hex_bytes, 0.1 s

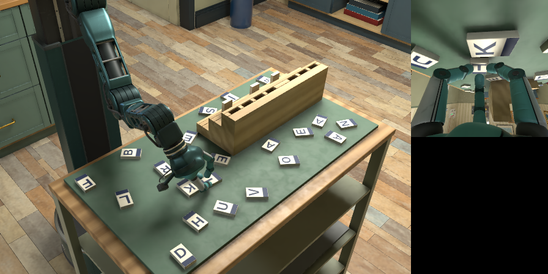R 3 883 908, 46 82 34, -20 -28 94, 17, tips 0 -22 153, 21 12 153, -4 2 144. Base. Camera 1776, 0 63 78, 100 0 0

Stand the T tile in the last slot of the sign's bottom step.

7C083079C800800800FE48008277F37DA7E77E68137EF7F8800800800
